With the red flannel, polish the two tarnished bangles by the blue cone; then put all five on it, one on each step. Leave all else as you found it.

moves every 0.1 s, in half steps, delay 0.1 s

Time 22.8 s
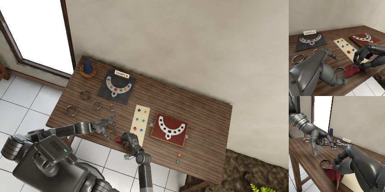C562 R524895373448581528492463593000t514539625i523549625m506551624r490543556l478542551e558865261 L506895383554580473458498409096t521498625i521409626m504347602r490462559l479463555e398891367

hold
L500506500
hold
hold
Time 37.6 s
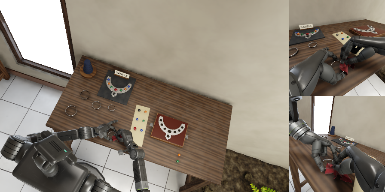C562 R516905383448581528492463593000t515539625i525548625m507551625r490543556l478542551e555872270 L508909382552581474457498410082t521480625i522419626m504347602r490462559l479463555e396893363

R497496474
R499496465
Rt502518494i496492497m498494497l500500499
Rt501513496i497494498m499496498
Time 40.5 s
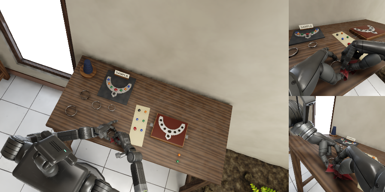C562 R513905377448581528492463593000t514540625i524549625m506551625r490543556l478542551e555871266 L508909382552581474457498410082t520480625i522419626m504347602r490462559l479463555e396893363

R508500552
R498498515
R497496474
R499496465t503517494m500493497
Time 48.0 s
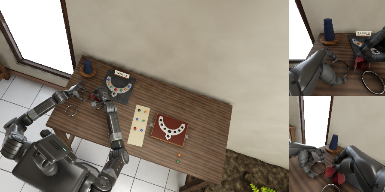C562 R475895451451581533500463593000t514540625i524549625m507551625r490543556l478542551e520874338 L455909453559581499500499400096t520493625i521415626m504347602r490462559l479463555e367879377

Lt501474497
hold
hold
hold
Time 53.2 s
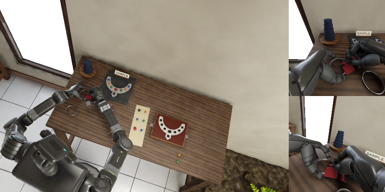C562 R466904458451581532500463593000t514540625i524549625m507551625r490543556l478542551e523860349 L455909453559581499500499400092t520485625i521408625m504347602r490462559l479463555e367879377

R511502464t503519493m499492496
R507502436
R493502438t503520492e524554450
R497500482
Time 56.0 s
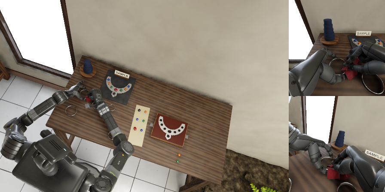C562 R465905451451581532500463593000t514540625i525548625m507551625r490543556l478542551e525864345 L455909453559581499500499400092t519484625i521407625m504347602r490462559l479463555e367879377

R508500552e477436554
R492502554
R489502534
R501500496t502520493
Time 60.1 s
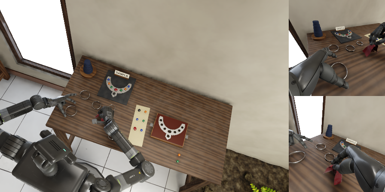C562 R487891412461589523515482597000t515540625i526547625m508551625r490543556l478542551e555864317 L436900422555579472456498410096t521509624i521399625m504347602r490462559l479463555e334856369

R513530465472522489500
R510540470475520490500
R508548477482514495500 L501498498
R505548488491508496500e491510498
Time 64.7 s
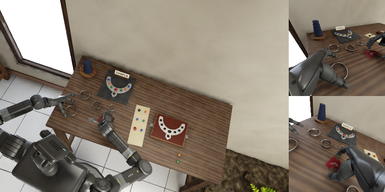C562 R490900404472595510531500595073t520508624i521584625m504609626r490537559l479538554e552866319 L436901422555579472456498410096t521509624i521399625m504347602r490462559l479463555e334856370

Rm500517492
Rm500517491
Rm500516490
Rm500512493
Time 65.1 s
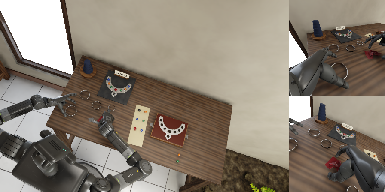C562 R490900404472595510531500595085t520508624i521584625m504632617r490537559l479538554e552866319 L436901422555579472456498410096t521509624i521399625m504347602r490462559l479463555e334856370

Rm500508495 L499504498
Rm500506496 L499518498
Rm500506496 L501528498
Rm500505496 L501528498
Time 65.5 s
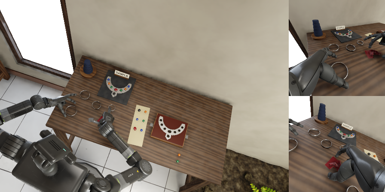C562 R490900404472595510531500595091t520509624i521584625m504645609r490537559l479538554e552866319 L435902422555579472456498410096t521509624i521399625m504347602r490462559l479463555e334857369

Rm500505496 L501526498
Rm500504496 L501524498
L502516499
L502506499
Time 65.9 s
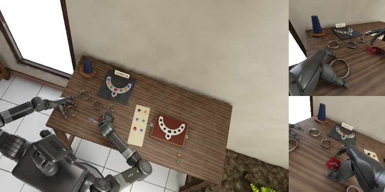C562 R490900404472595510531500595095t520509624i521584625m504652603r490537559l479538554e552866319 L435908422555579472456498410096t521509624i521399625m504347602r490462559l479463555e335859368

hold
hold
Lt499488500i500508501
Lt499485501i500511502
Lt499484500i500511501
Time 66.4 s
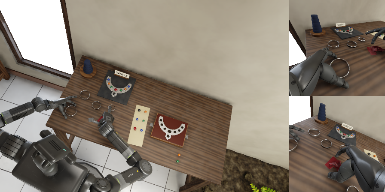C562 R490900404472595510531500595095t520509624i521584625m504653602r490537559l479538554e552866319 L435909422555579472456498410096t521506625i521401625m504347602r490462559l479463555e336860368

Lt500490499i500508500
Lt501490499i501507500
Lt501487498i501511500
Lt501486499i500515500
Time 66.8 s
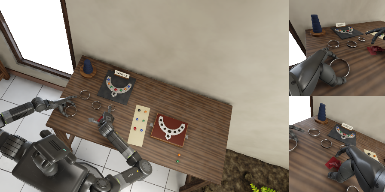C562 R490900404472595510531500595095t520509624i521584625m504653602r490537559l479538554e552866319 L435909422555579472456498410096t520494624i521408626m504347602r490462559l479463555e336860368

Lt500485500i500518500
Lt500480499
Lt501476499
hold
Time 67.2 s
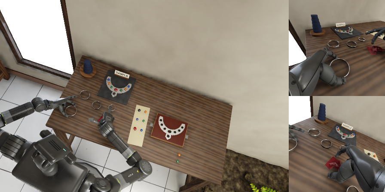C562 R490900404472595510531500595095t520509624i521584625m504653602r490537559l479538554e552866319 L435909422555579472456498410096t520493624i523409626m504347602r490462559l479463555e336860368

hold
hold
R503482497 L502480499
R509464495501502502500 L503460503500498500500
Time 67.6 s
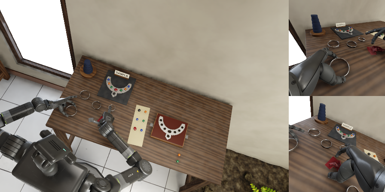C562 R490900404472595510531500595095t520509624i521584625m504653602r490537559l479538554e552866319 L435909422555579472456498410096t520491625i523407626m504347602r490462559l479463555e336860368

R532452487501510502500 L506442523502490499500
R555454474501516504500e536476472 L513438546500482500500
R575462465504522505500e544476450 L521440571500476500500
R589472461504528507500e546478433 L526448586500470500500
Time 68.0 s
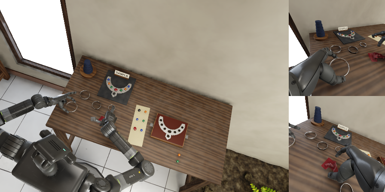C562 R496892402471595512537500593095t520509624i521584625m504653602r490537559l479538554e556863317 L436900427557579476462498407096t520490625i523407626m504347602r490462559l479463555e336859370

R595478460504530507500 L526454595500468500500
R596478457504528505500 L524456595502466499500
R594476458504528505500 L525456593502466499500
R594476458504530505500 L525456593500466500500
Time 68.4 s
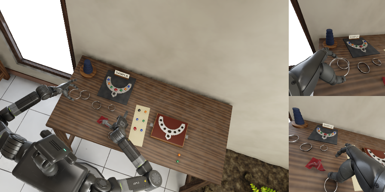C562 R514887394470593521555499584095t520509624i521584625m504653602r490537559l479538554e565858303 L442890446561579488483498401096t519490625i523407626m504347602r490462559l479463555e347865378

R584478460502526506500 L526456595501466502500
R573482465502522506500 L526456595501466502500
R555486474503518503500 L528456594502466499500
R539490483502512501500e511476472 L525456593502466499500
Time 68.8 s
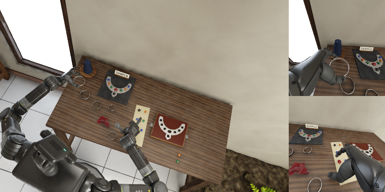C562 R532883387471591528569500572095t520509624i521584625m504653602r490537559l479538554e570852288 L447881466561579503507498400096t519490625i523407626m504347602r490462559l479463555e363867389

R518494491500506500500 L526462595502468499500
R505496496 L525468597501472502500
L523484593501480502500
L521496583502488501500
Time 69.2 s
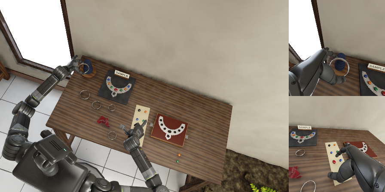C562 R537882385472591530574500568095t520509624i521584625m504653602r490537559l479538554e572849285 L452874487560579516528498404096t519490625i523407626m504347602r490462559l479463555e381862399

L515508562502494499500
L509508541
L501506520
L500500506
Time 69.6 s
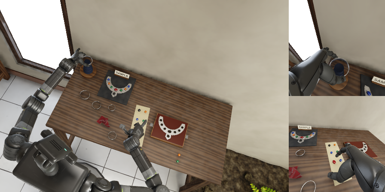C562 R537882385472591530573500568095t520509624i521584625m504653602r490537559l479538554e572849285 L456874501559579519534498406096t520490625i523407626m504347602r490462559l479463555e393856404

R499498498
hold
hold
hold
hold
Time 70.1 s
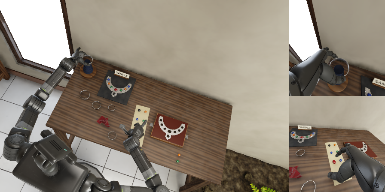C562 R537882385472591530573500568095t520509624i521584625m504653602r490537559l479538554e572849284 L456875502558579520534498406096t520490625i523407626m504347602r490462559l479463555e394855404

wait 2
R496496499 L496498499
hold
L496496499
hold
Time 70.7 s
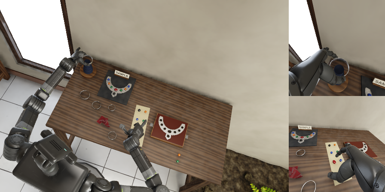C562 R537882385472591530573500568095t520509624i521584625m504653602r490537559l479538554e572849285 L456875502558579520534498406096t519490625i523407626m504347602r490462559l479463555e394856404

hold
hold
L499508496498500501500
L501520496494500502500
L501540496
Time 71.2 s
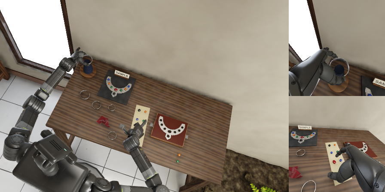C562 R537882385472591530573500568095t520509624i521584625m504653602r490537559l479538554e572849285 L455875502558579519534498406096t520490625i523407626m504347602r490462559l479463555e393856404

L501554498e502512493
L499568498e501518489
L498572499e505518488
L499568498
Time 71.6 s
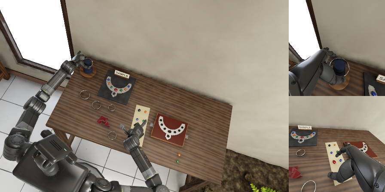C562 R537882385472591530573500568095t520509624i521584625m504653602r490537559l479538554e572849285 L456886502558580518534496406096t520490625i523407626m504347602r490462559l479463555e394858403

L499560498
L498548499
L498538499
L499530498
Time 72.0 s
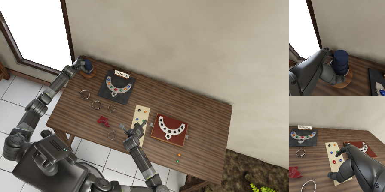C562 R537882385472591530573500568095t520509624i521584625m504653602r490537559l479538554e572849285 L456899501558580517534496406096t520489625i523406626m504347602r490462559l479463555e396861401

L499526496
L498514499
L498506499
hold
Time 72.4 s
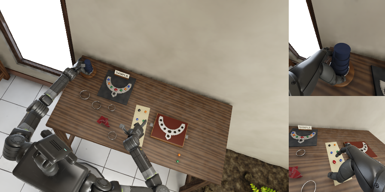C562 R537882385472591530573500568095t520509624i521584625m504653602r490537559l479538554e572849285 L456905501558580517534496406096t519489625i523407626m504347602r490462559l479463555e398862400

hold
hold
Lt505516500i500496500
Lt509517499i500497500
Lt511518498
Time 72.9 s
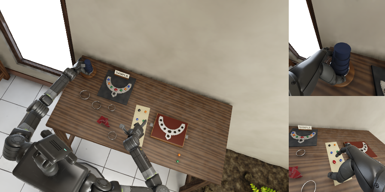C562 R537882385472591530573500568095t520509624i521584625m504653602r490537559l479538554e572849285 L456905501558580518534496406096t521492626i523407626m504347602r490462559l479463555e398862400

Lt501510498i500496500
Lt495501500i499498500
Lt493497501i498499500
hold
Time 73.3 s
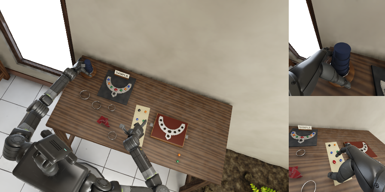C562 R537882385472591530573500568095t520509624i521584625m504653602r490537559l479538554e572849285 L456905501558580518534496406096t526509624i523401626m504347602r490462559l479463555e398862400

Lt498498500
hold
hold
hold
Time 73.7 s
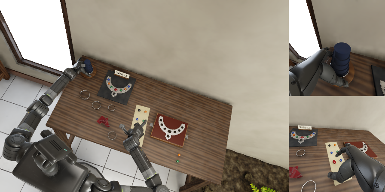C562 R537882385472591530573500568095t520509624i521584625m504653602r490537559l479538554e572849285 L456905501558580518534496406096t522505625i521402626m504347602r490462559l479463555e398862400

L493480498t499501500
L486462495
L470444490
L459436480
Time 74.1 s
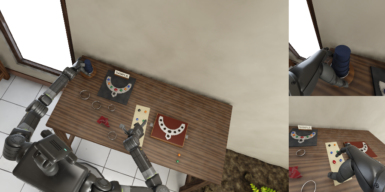C562 R537882385472591530573500568095t520509624i521584625m504653602r490537559l479538554e572849285 L455901501558580518534496406096t521506625i521402626m504347602r490462559l479463555e396862400

L459438457500506500500
L469450432500514500500e417514477
L488474410501520502500
L505496399501524502500
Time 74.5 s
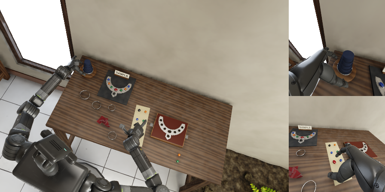C562 R537882385472591530573500568095t520509624i521584625m504653602r490537559l479538554e572849285 L448890493558580516530497405096t521506625i521402626m504347602r490462559l479463555e382864397

L515508396500526500500
L516508398500528500500
L518510398501528502500
L518516400501526502500
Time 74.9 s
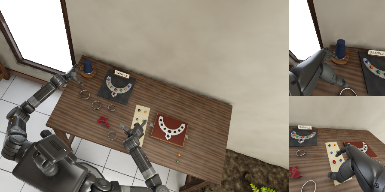C562 R537882385472591530573500568095t520509624i521584625m504653602r490537559l479538554e572849285 L450890472559580507514498401096t521506625i521402626m504347602r490462559l479463555e370869390

L518528414500520500500
L516538436500516500500e477512475
L512540461500510500500
L508534483
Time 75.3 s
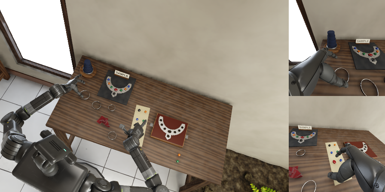C562 R537882385472591530573500568095t520509624i521584625m504653602r490537559l479538554e572849285 L453896455559581498499499400096t521506625i521402626m504347602r490462559l479463555e363872383

L505522495498502501500
hold
hold
hold
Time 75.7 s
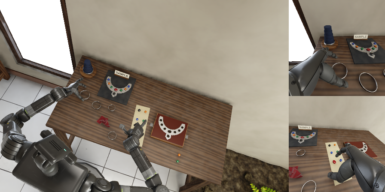C562 R537882385472591530573500568095t520509624i521584625m504653602r490537559l479538554e572849285 L454901452558581497497498400096t521506625i521402626m504347602r490462559l479463555e363874382

L498512501
L501526502
L500532500498502501500
L500528500
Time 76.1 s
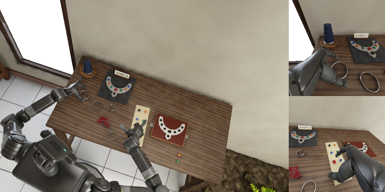C562 R537882385472591530573500568095t520509624i521584625m504653602r490537559l479538554e572849285 L455904453558581496497498400096t521506625i521402626m504347602r490462559l479463555e364874381

L500526500
L499522498
L499512498
hold
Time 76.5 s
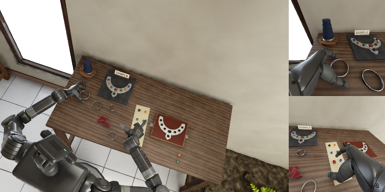C562 R537882385472591530573500568095t520509624i521584625m504653602r490537559l479538554e572849285 L455909453558581495496497400096t521506625i521402626m504347602r490462559l479463555e364876380

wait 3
L500498500
hold
hold
L500498500t500495500i500504500
Lt500482500i500512501
Lt500482500i500512501
Lt500487499i500511500
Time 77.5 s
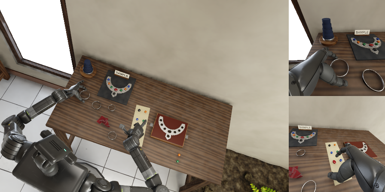C562 R537882385472591530573500568095t520509624i521584625m504653602r490537559l479538554e572849285 L455909453558581495496497400096t521499625i521407626m504347602r490462559l479463555e365876380

Lt500494499i500512500
Lt500491498i499514499
Lt500489500i499517499
Lt500487500i499517499
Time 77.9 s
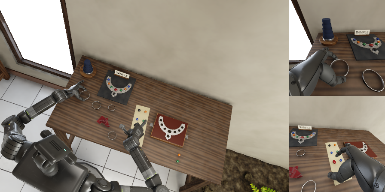C562 R537882385472591530573500568095t520509624i521584625m504653602r490537559l479538554e572849285 L455909453558581495496497400096t520491624i522414626m504347602r490462559l479463555e365876380

Lt501480499i499517498
Lt502474498i499517498
hold
hold
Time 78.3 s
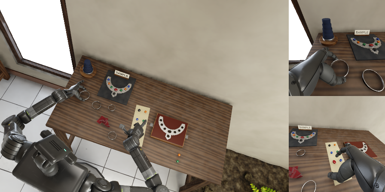C562 R537882385472591530573500568095t520509624i521584625m504653602r490537559l479538554e572849285 L455909453558581496496497400095t520491625i521415626m504347602r490462559l479463555e365876380

hold
hold
hold
L500500500
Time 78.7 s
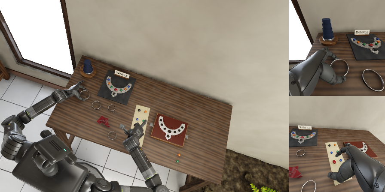C562 R537882385472591530573500568095t520509624i521584625m504653602r490537559l479538554e572849285 L455909453558581495496497400094t520489625i521413626m504347602r490462559l479463555e365876380

hold
hold
hold
hold
hold
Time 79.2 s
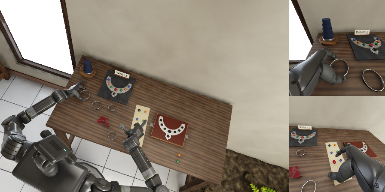C562 R537882385472591530573500568095t520509624i521584625m504653602r490537559l479538554e572849285 L455909453558581496496497400094t521489625i521413626m504347602r490462559l479463555e365876380

L498480501
L500458506500498500500
L501432527500494500500
L501422548500488500500
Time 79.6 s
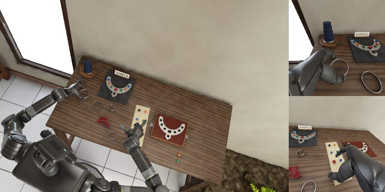C562 R537882385472591530573500568095t520509624i521584625m504653602r490537559l479538554e572849285 L455904454558581496497497400094t521489625i521413626m504347602r490462559l479463555e365875381

L503416570500484500500
L502422582500480500500
L502424589500480500500e548462553
L502426589500480500500e552456552
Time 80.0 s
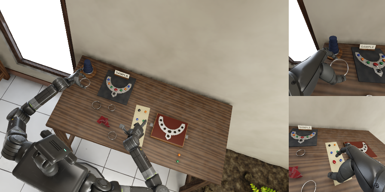C562 R537882385472591530573500568095t520509624i521584625m504653602r490537559l479538554e572849285 L455888469558581503509497400094t521489626i521413626m504347602r490462559l479463555e371870389

L502428591500480500500e555452551
L503436593502480499500
L501458595502484499500
L500480591502490499500
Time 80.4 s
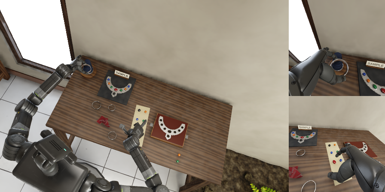C562 R537882385472591530573500568095t520509624i521584625m504653602r490537559l479538554e572849285 L456875488558581510522497403094t521488626i521413626m504347602r490462559l479463555e383861400

L501498572
L499506550
L499504525502498501500
L498500507
